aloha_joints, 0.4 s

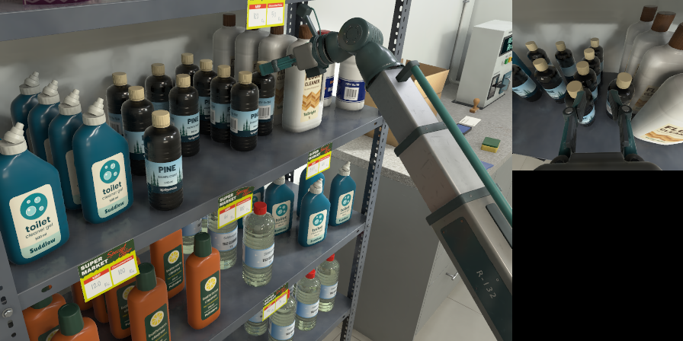R joints 19 125 116 116 27 -64 -25, 794 -155 1470, 90 13 -41, 14 -99 0, 39. Torso joints 680. Base. Camera 107 663 1756, 59 -66 -46, -74 -68 3
[0.330, 2.176, 0.116, 0.116, 0.476, -1.123, -0.431, 0.41, 0.680, 0.000, 0.000, 0.000]

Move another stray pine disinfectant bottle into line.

[0.368, 2.166, 0.116, 0.116, 0.372, -1.140, -0.349, 0.41, 0.680, 0.000, 0.000, 0.000]
